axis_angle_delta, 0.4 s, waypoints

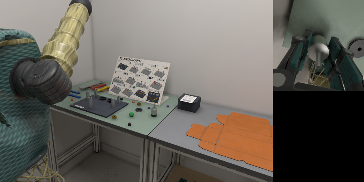R 533 305 44, 0 -1 -100, 0 -100 1, 33. Base. Camera -446 -786 563, 86 37 -34, 41 -91 3

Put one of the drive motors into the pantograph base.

position: 0.0 -0.1 1.4; gripper: 0.0
base: 0.0 0.0 0.0
